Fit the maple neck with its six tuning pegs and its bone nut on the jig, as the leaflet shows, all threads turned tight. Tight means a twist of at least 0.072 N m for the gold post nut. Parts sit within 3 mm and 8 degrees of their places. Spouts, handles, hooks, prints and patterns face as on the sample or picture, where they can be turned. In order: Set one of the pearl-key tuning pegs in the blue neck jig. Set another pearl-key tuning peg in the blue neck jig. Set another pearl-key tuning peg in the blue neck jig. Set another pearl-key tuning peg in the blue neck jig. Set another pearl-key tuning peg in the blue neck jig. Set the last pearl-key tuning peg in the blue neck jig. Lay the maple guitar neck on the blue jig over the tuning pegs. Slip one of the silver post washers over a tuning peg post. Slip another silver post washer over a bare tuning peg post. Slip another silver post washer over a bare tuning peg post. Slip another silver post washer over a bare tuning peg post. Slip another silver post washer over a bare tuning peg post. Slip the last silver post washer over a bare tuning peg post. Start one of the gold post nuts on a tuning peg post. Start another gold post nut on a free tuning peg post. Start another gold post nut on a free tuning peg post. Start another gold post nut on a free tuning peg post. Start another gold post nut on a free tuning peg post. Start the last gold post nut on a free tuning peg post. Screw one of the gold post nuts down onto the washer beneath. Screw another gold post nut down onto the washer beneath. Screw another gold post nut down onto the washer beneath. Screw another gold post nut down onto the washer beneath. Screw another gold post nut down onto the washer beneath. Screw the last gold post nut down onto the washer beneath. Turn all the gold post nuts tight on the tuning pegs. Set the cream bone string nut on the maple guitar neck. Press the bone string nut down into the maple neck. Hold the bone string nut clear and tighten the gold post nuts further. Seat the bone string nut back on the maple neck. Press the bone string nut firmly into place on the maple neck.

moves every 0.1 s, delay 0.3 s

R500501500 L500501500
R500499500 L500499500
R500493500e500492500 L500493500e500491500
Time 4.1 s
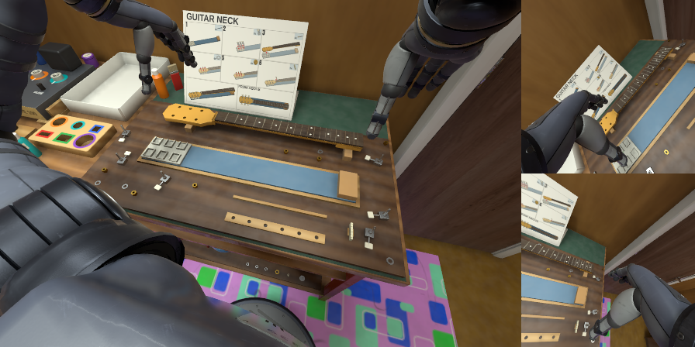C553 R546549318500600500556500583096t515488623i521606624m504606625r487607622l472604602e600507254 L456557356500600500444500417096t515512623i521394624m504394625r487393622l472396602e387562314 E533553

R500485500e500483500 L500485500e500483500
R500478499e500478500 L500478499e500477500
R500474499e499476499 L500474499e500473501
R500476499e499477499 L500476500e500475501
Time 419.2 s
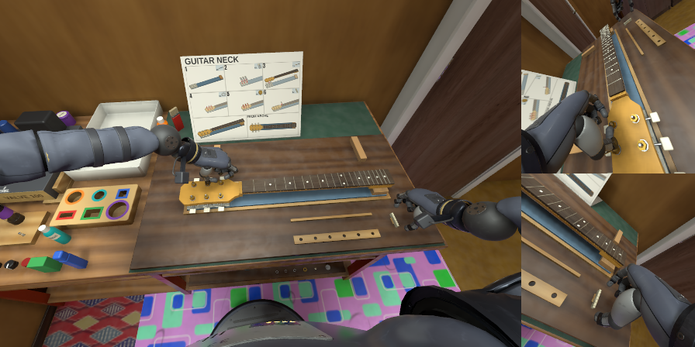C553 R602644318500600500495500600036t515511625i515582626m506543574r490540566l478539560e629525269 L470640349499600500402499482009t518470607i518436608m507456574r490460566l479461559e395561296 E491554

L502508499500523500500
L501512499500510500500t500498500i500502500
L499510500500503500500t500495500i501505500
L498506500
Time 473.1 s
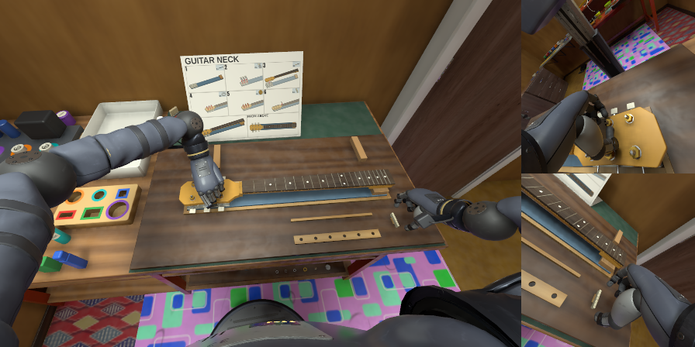C553 R602644318500600500495500600036t515511625i515582626m506543574r490540566l478539560e629525269 L461644335501600498464503593010t518471606i518436608m507456573r490460564l479461557e411571302 E491554

L498502528500494500500l501500501
L498509523500495500500
L499514512
L500513503t500495500i501505500
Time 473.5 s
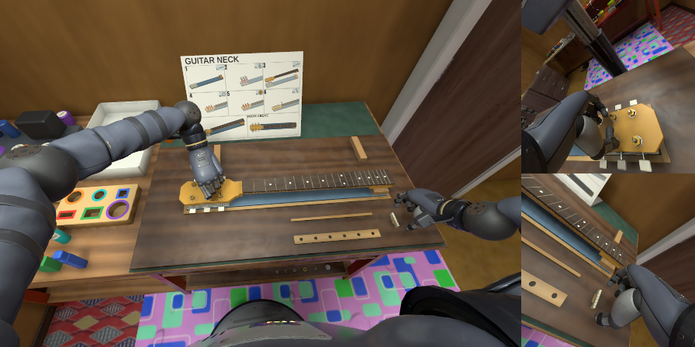C553 R602644318500600500495500600036t515511625i515582626m506543574r490540566l478539560e629525269 L461639342501600498459503591009t518470606i518435608m506456574r490460566l478461559e416570305 E491554

L500509499
L500504500500501500500i501505500
Lt500502500i500505500
Lt500503500i500505500
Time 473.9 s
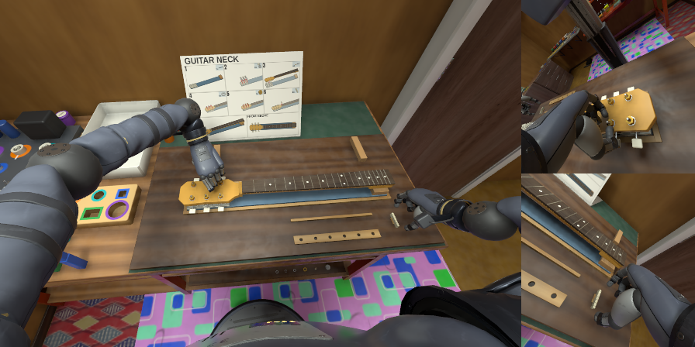C553 R602644318500600500495500600036t515511625i515582626m506543574r490540566l478539560e629525269 L461644347502600497456503590006t518468606i518438608m506456574r490460566l479461559e421572306 E491554

L500501499t500502499i500501499
Lt501491496i502508495m500500498r500500499l500500499
Lt502481491i504515489m500500497r500500497l500500497
L499501501500501500500t502477488i504519486m500500497
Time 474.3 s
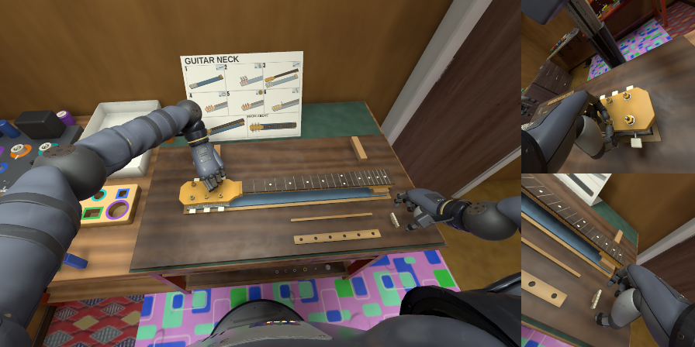C553 R602644318500600500495500600036t515511625i515582626m506543574r490540566l478539560e629525269 L461644347502600497457503590005t518469607i518443609m506456574r490460566l479461559e422573306 E491554

L500501500500506500500m500500497r500500497l501500497
L500501499500511500500t503478486i505522484m500500497r500500497
L500501499500518500500m500500497r500500497l501499498
L500501499500523500500m500500497r500500497l500500498
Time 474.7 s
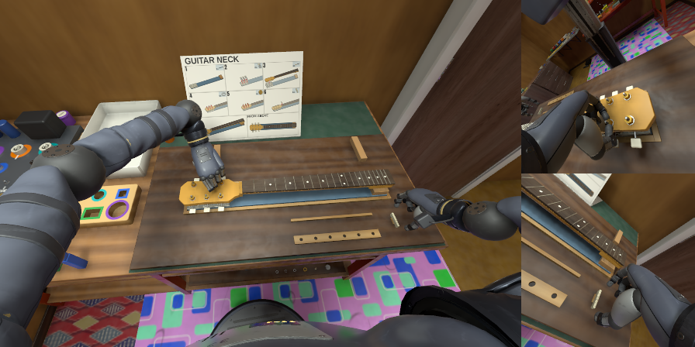C553 R602644318500600500495500600036t515511625i515582626m506543574r490540566l478539560e629525269 L461644347502600497458503591002t518466606i518443608m507456571r490460563l479461556e423572306 E491554

L500502499500525500500
L499502499500524500500t501478485m500500497r500499497l500500498e515494504
L499502499500519500500
L499502500500514501500m500500497
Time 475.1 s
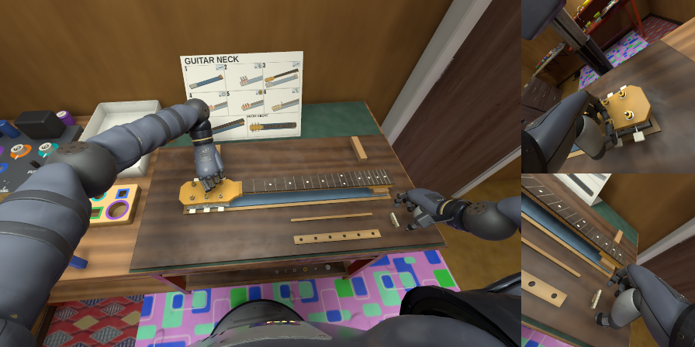C553 R602644318500600500495500600036t515511625i515582626m506543574r490540566l478539560e629525269 L461644347501600497484503599002t520466607i518443609m507456567r491460560l479460554e430572308 E491554

Lm500499498r499499499l500499499
L498502500501503500500
hold
L498502500500500500500t499478485i506522482m500500499r500499499l500499499
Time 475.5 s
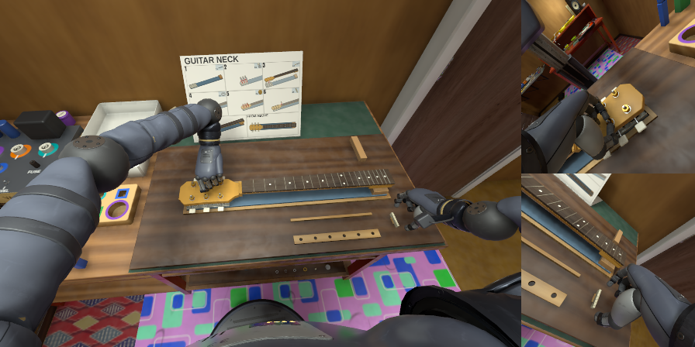C553 R602644318500600500495500600036t515511625i515582626m506543574r490540566l478539560e629525269 L461644346499600497510503599002t521466607i518443609m507456564r491459557l479460552e433570309 E491554

hold
hold
Lt499483490i504517488r500499500
Lt499495497i501506497r499500500
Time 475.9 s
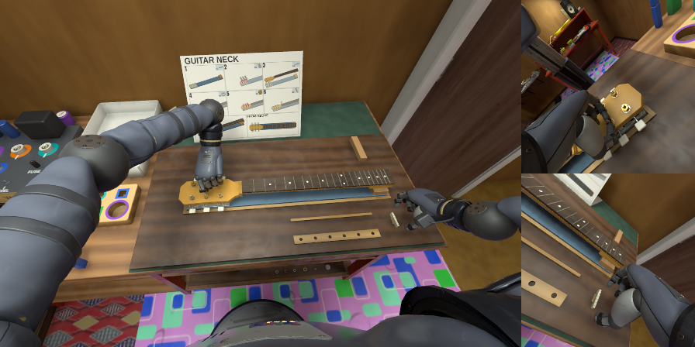C553 R602644318500600500495500600036t515511625i515582626m506543574r490540566l478539560e629525269 L460644346500600497511503599002t521466607i518443609m507455563r490458556l478459551e433570309 E491554

Lt500501500i500499500r500501500
Lt500503500i500498500
Lt500504500i499496500
Lt500505501i499495499m500500501r500500501l500500501
Lt498503500i499494499m500501506r500501504l500501504
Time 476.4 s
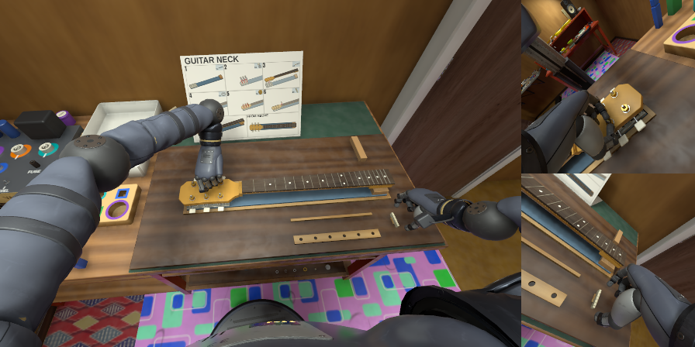C553 R602644318500600500495500600036t515511625i515582626m506543574r490540566l478539560e629525269 L460644346500600497511503599004t521468607i518441609m507455562r490459556l478458551e433570309 E491554

Lt498500499i500497499m500501508r500501503l500501503
Lt498499499m500501507r500501506l501502505
Lm500500506l500501503
L500499500t499499500l500500503
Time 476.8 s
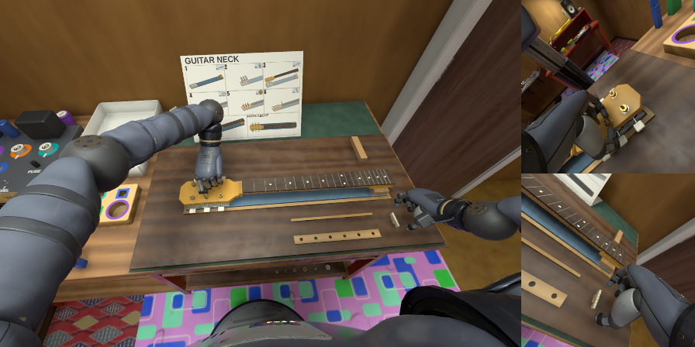C553 R602644318500600500495500600036t515511625i515582626m506543574r490540566l478539560e629525269 L460644346500600497511503599011t519471607i518435608m507457569r490460560l478459554e433570309 E491554

L500494500500499500500r500500502l500500502
L499490500500496500500r500500502
L496492500500487500500r500500502l501500501
L493495500500476500500l501500501
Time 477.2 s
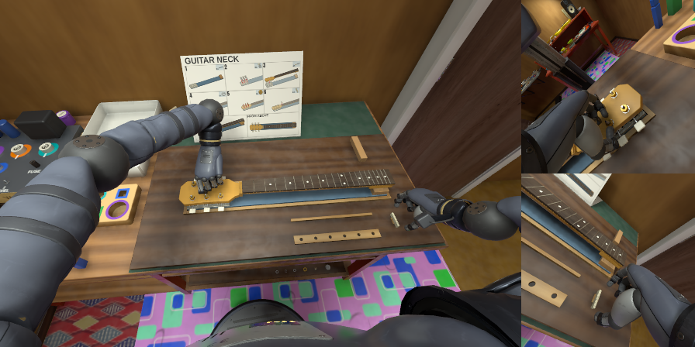C553 R602644318500600500495500600036t515511625i515582626m506543574r490540566l478539560e629525269 L460643346500600497510503599010t518471606i518436608m507457574r490460564l478460558e432569309 E491554

L491499500500465500500
L489501500500458499500e460502488
L487501500500454499500e452502482
L487500500500453500500e449501477
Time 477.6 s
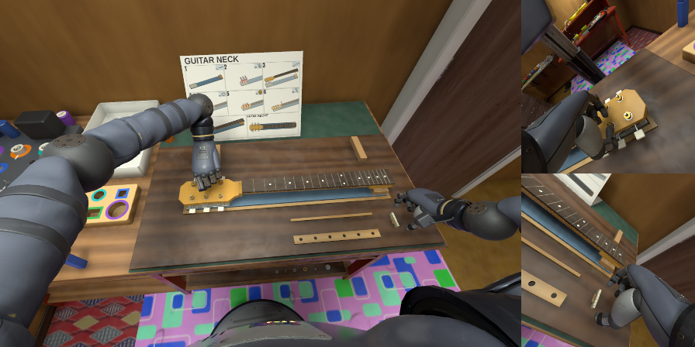C553 R602644318500600500495500600036t515511625i515582626m506543574r490540566l478539560e629525269 L458640347500600498477502597009t518470606i518436608m507457574r490460566l479460559e423570307 E491554

L488501499500453500500e449501473
L489502499500456499500e453501471
L491504500501464499500e463500475
L493506500501474500500
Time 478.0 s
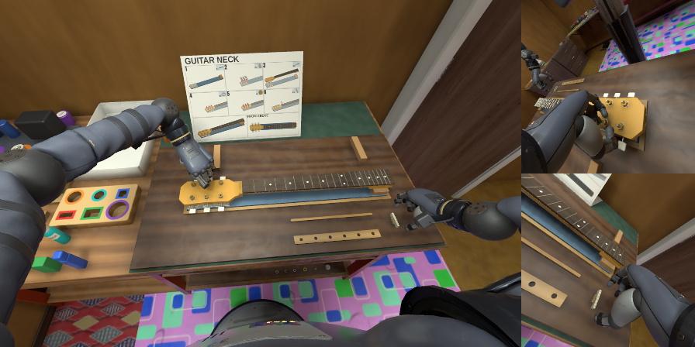C553 R602644318500600500495500600036t515511625i515582626m506543574r490540566l478539560e629525269 L453640347501600498421502561009t518470606i518436608m507457574r490460566l479460559e403570299 E491554

L496510500500486500500
L499512500500495500500t499495500i500505500
L500509500
Lt500496500i501505500
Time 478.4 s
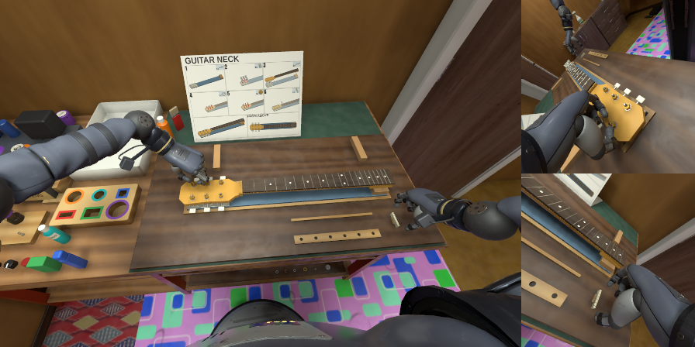C553 R602644318500600500495500600036t515511625i515582626m506543574r490540566l478539560e629525269 L450642347502600499403502525009t518470606i518436608m507457574r490460566l479460559e392571291 E491554

L500501500500501499500t500502500i500505500
L501501500i500505500
Li500501500
Lt501491496i502508495m500500499r500499499l500500499
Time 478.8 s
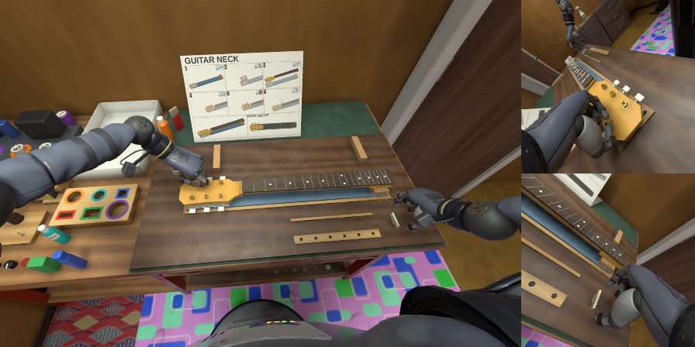C553 R602644318500600500495500600036t515511625i515582626m506543574r490540566l478539560e629525269 L450644347503600499403503524003t517467607i518441608m507457574r490460566l479460559e392572291 E491554

Lt502481490i503515489m500500497r500500497l500500497
L500501500500501500500t503477487i504519486
L500501499500505500500m500500497r500500497
L500501499500510500500t503477486i504521485m500500497r500500497l501499498
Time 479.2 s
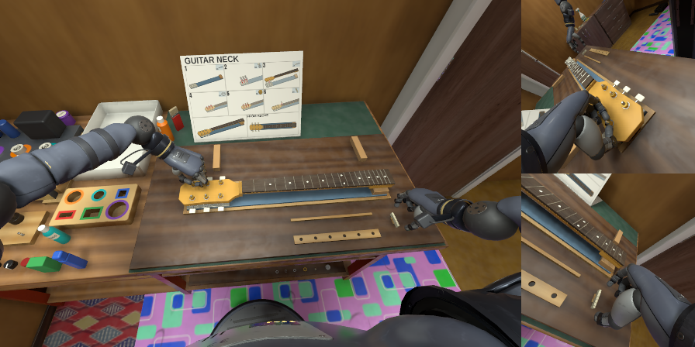C553 R602644318500600500495500600036t515511625i515582626m506543574r490540566l478539560e629525269 L450644347503600499403503525002t518467606i519444607m507456572r490460564l479460557e392572291 E491554

L501501499500516500500t503477485m500500497r500500497l501499498
L501502499500521500500i505521484m500500497r500500497l500499498
L501502499500523501500
L501502499500522501500m500500497r500499497l500500498
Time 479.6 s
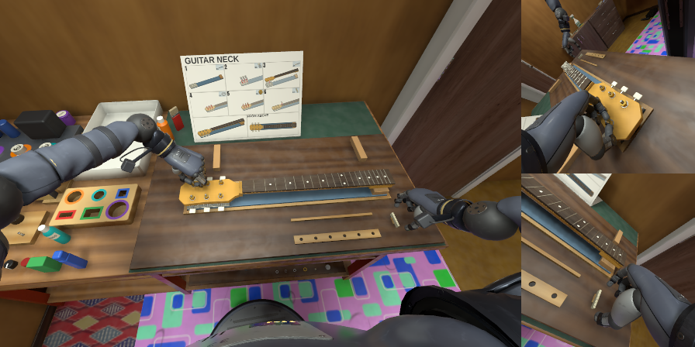C553 R602644318500600500495500600036t515511625i515582626m506543574r490540566l478539560e629525269 L450644347503600499407503538001t518466607i519444608m507456568r490460561l479460555e395572293 E491554

L500502499500518500500e517496511
L500502499500513500500m500500497l500499498
Lm500499498r499499499
hold
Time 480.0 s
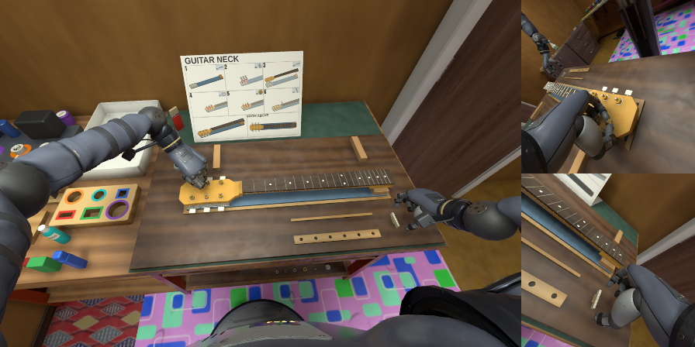C553 R602644318500600500495500600036t515511625i515582626m506543574r490540566l478539560e629525269 L450644347502600498423503564002t519466607i518443608m507456565r491459558l479459552e403572298 E491554

L500502500500501500500
Lr500498499
hold
Lt501483490i503516489r500499500
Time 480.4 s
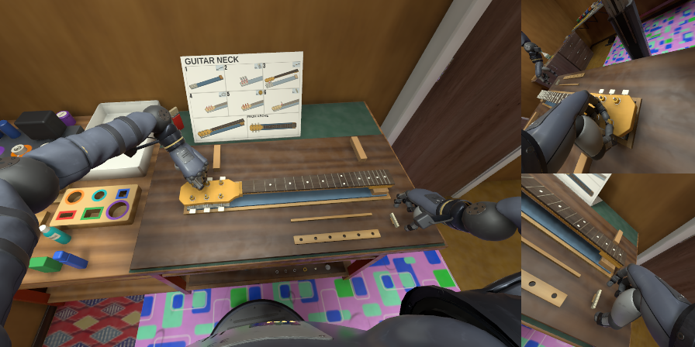C553 R602645318500600500495500600036t515511625i515582626m506543574r490540566l478539560e629526269 L450644347502600498427503568002t518466607i518443608m507455563r490458557l478458551e405572300 E491554

Lt500495497i501505497r500501500
Lt500501500i500499500
Lt500503500i499498500r500501500
Lt500504500i499496500
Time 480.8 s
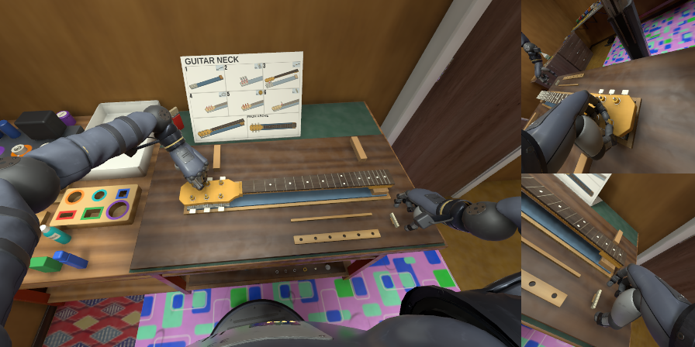C553 R602645318500600500495500600036t515511625i515582626m506543574r490540566l478539560e629526269 L450644347502600498427503568002t518466607i519443608m507455563r490458556l478458551e405572300 E491554

Lt500505502i499495500m500500501r500500501l500500501
Lt499503500i499494500m500501505r500502503l500500503
Lt500500499m500502507r500501506l500501503
Lt500499499m500501507l500501504
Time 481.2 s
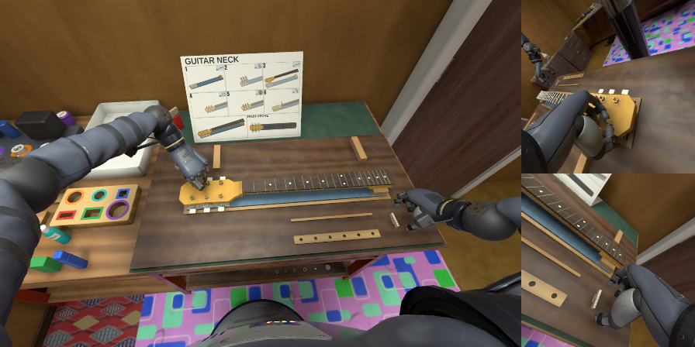C553 R602645318500600500495500600036t515511625i515582626m506543574r490540566l478539560e629526269 L450645347502600498427503568008t518471607i518439608m507455563r490458557l478458551e405572300 E491554

Li500500499m499500506r500500503
L500499500r500500502
L501494500500499500500r500500502l500500502
L503490500500496500500r500500502
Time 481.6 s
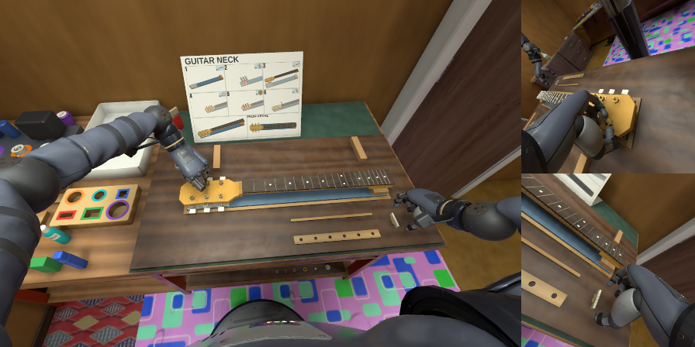C553 R602645318500600500495500600036t515511625i515582626m506543574r490540566l478539560e629526269 L450645347502600498427503568010t518471607i517435608m507457572r490460562l478459556e405572300 E491554

L511491501500487500500r500500502
L519495502500478500500r500500502l501502502
L522501502500475500500
L520505501500477500500l501501501e489501493
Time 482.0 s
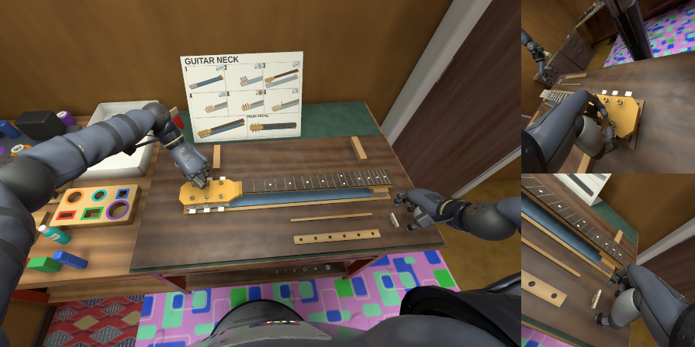C553 R602645318500600500495500600036t515511625i515582626m506543574r490540566l478539560e629526269 L453641347502600499419502558009t518470607i518435608m506457573r490460565l478459558e403571299 E491554

L512510500500486500500m500499501
L504512500t500495500i501505500
L501509500
Li501505500
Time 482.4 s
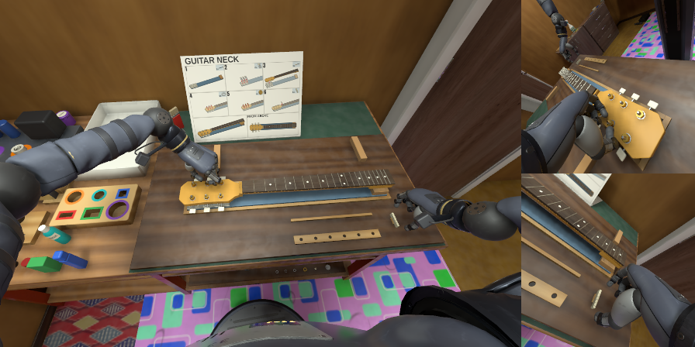C553 R602644318500600500495500600036t515511625i515582626m506543574r490540566l478539560e629525269 L460642347502600499406502535010t518470607i518435608m506457574r490460566l479461559e399571296 E491554

Lt499502500i500505500
Li500505500
Li500505500
Lt501495497i501504497m500500499r500500499
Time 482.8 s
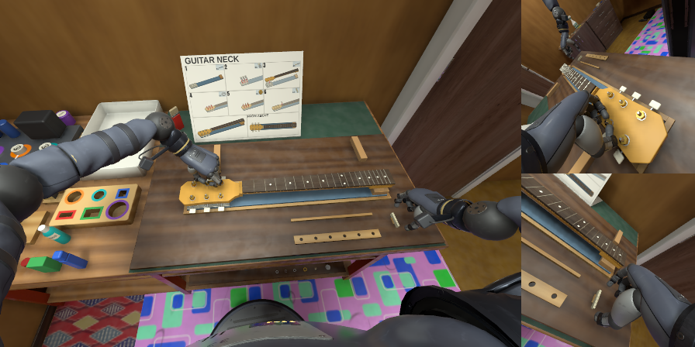C553 R602644318500600500495500600036t515511625i515582626m506543574r490540566l478539560e629525269 L460644347502600499406502535004t518468607i519441608m506456574r490460566l479461559e400573296 E491554

Lt502485493i503511492m500500497r500500497l500500498
L499502500500501500500t503478487i504517486m500500497
L500501500500506499500t502478487i504519486m500500497r500500497l501500497
L500501500500511500500t503477486i505521485m500500497r500500497
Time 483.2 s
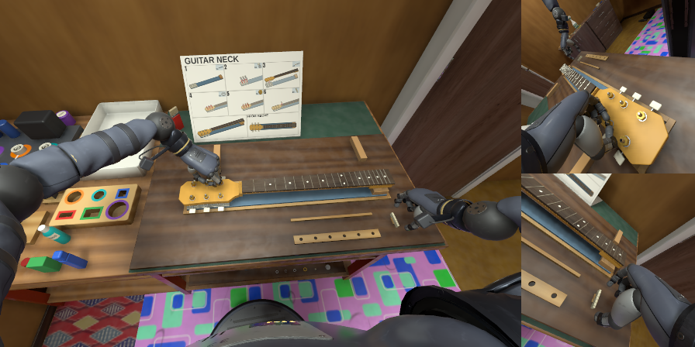C553 R602644318500600500495500600036t515511625i515582626m506543574r490540566l478539560e629525269 L460644347502600499406502535002t518467606i519444607m506456572r490460564l479461558e400573296 E491554

L500501499500517500500t502477486m500500497r500500497l501499498
L500502499500522500500m500500497r500500497l500500498
L500502499500524500500t501477485m500500497r500500497l500500498
L500502499500524500500e525497513
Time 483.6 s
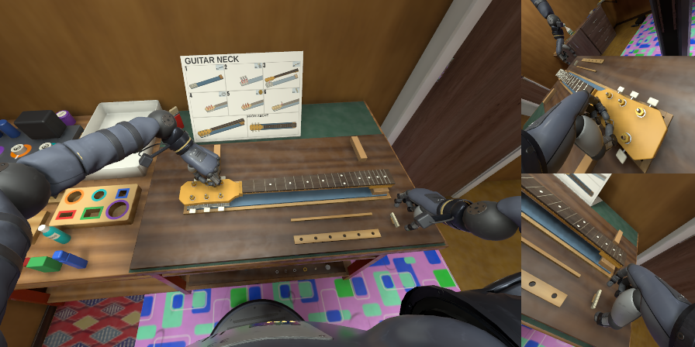C553 R602644318500600500495500600036t515511625i515582626m506543574r490540566l478539560e629525269 L460644348502600499412503548002t519467607i518443608m506456569r490460561l479461556e404573298 E491554

L499502498500520500500i505522483m500500497r500499498l500499498
L499502498500514500500
L499502499500507501500
Lm500499498r499499498l500499499
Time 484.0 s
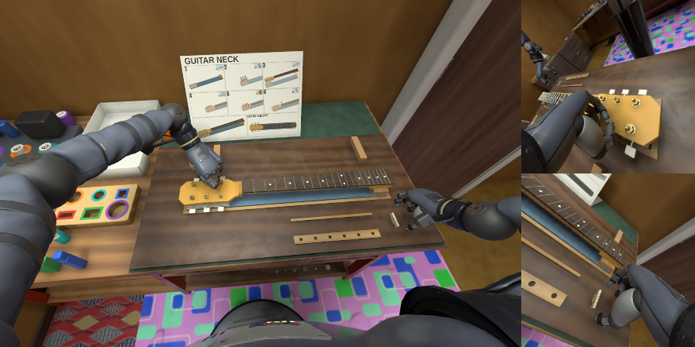C553 R602644318500600500495500600036t515511625i515582626m506543574r490540566l478539560e629525269 L460644347502600498432503574002t521466607i518443609m506456566r491460558l479460553e413573303 E491554

hold
hold
Lt499483490i504517488r500499500
Lt500495497i501506497r500500501
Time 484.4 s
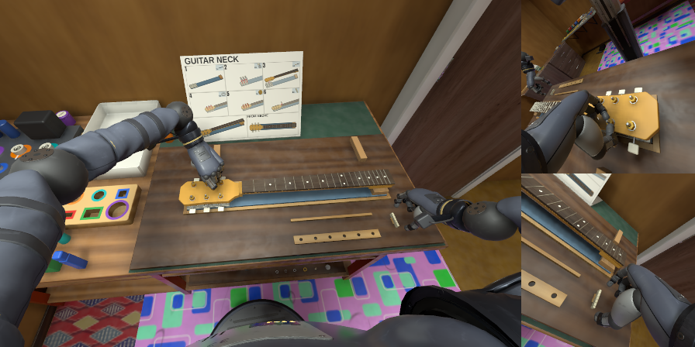C553 R602644318500600500495500600036t515511625i515582626m506543574r490540566l478539560e629525269 L461644347502600498437502578002t520466607i518443609m506455563r490458556l478459552e415572304 E491554

Lt501501500i500499500m500500501
Lt501503500i500498500
Lt501504501i500496500
L499502499t500505500i499495499l500500501
Lt499504500i499494499m500501505r500502503l500500503
